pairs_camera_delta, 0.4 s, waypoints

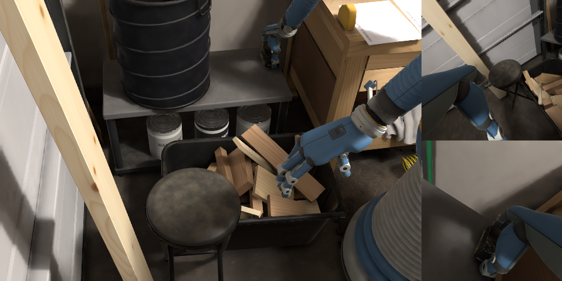R 292 -408 2228, -1 70 71, -15 -71 69, 107, tips 26 9 198, 37 142 200, 7 143 199, -22 138 194. L 287 95 1281, 0 70 71, 99 -11 11, 154, tips 26 17 196, 37 -167 198, 7 -168 200, -22 -169 194. Camera 1318, 0 -70 -71

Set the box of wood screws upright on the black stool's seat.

R: position x=-4 y=-26 z=-37 rotation rx=+0.0 ry=+0.0 rz=+0.1 grip=-16 thumb thumb_x=+1 thumb_y=+25 thumb_z=-1 index index_x=+0 index_y=-15 index_z=+0 middle middle_x=+0 middle_y=-10 middle_z=-1 ring ring_x=+0 ring_y=-2 ring_z=+0 | L: position x=+0 y=+0 z=+0 rotation rx=-0.1 ry=-0.1 rz=+0.0
